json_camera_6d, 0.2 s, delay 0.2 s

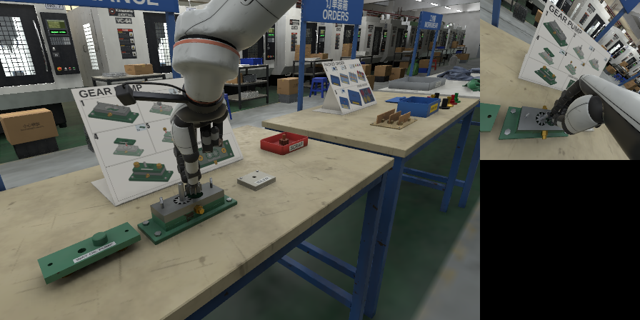R -102 33 589, 1 90 44, -31 -41 86, 0, tips 22 56 176, 34 75 178, 9 78 178, -15 61 80, -31 59 72. Camera 336, -4 -93 -36
{"arm": {"position": [-0.102, 0.033, 0.589], "rotation": [-0.951, 0.145, -0.274, -0.310, -0.411, 0.857], "gripper": 0.000, "thumb": [0.022, 0.056, 0.176], "index": [0.034, 0.075, 0.178], "middle": [0.009, 0.078, 0.178], "ring": [-0.015, 0.061, 0.080], "little": [-0.031, 0.059, 0.072]}}

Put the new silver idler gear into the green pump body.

{"arm": {"position": [-0.101, 0.044, 0.594], "rotation": [-0.953, 0.144, -0.268, -0.304, -0.412, 0.859], "gripper": 0.000, "thumb": [0.022, 0.065, 0.173], "index": [0.033, 0.071, 0.177], "middle": [0.009, 0.071, 0.175], "ring": [-0.015, 0.061, 0.080], "little": [-0.030, 0.059, 0.073]}}
